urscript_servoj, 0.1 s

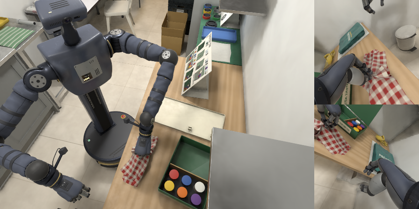R joints 29 66 -27 107 69 -63 2, 526 -343 135, 0 0 -100, 91 42 0, 36, tips 15 21 124, 23 72 126, 6 72 125, -10 40 66, -22 39 60. L joints 96 17 -121 89 80 -27 25, 555 -32 80, 0 1 -100, -56 83 1, 0, tips 15 -36 125, 26 -46 124, 6 -47 126, -10 -43 56, -22 -41 51. Torso joints 701. Base. Camera 874 -206 1002, -44 40 -81, 67 74 0
servoj([0.4993, 1.1451, -0.4647, 1.8693, 1.2062, -1.0988, 0.0424]) # right
rq_move(160) # right
set_thumb([0.015, 0.021, 0.124]) # right
set_index([0.023, 0.072, 0.126]) # right
set_middle([0.006, 0.072, 0.125]) # right
set_ring([-0.010, 0.040, 0.066]) # right
set_little([-0.022, 0.039, 0.060]) # right
servoj([1.6677, 0.3025, -2.1045, 1.5498, 1.3901, -0.4644, 0.4405]) # left
rq_move(255) # left
set_thumb([0.015, -0.036, 0.125]) # left
set_index([0.026, -0.046, 0.124]) # left
set_middle([0.006, -0.047, 0.126]) # left
set_ring([-0.010, -0.043, 0.056]) # left
set_little([-0.022, -0.041, 0.051]) # left
set_torso([0.701])
set_base([0.000, 0.000, 0.0000])

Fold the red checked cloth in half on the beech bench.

servoj([0.5018, 1.1456, -0.4643, 1.8723, 1.2058, -1.1024, 0.0453]) # right
servoj([1.7670, 0.3724, -2.0877, 1.6568, 1.4595, -0.5142, 0.4194]) # left
set_thumb([0.019, -0.068, 0.110]) # left
set_index([0.020, -0.036, 0.120]) # left
set_middle([0.005, -0.034, 0.117]) # left
set_ring([-0.010, -0.044, 0.056]) # left
set_little([-0.021, -0.041, 0.052]) # left
set_torso([0.700])
set_base([0.000, 0.000, -0.0002])
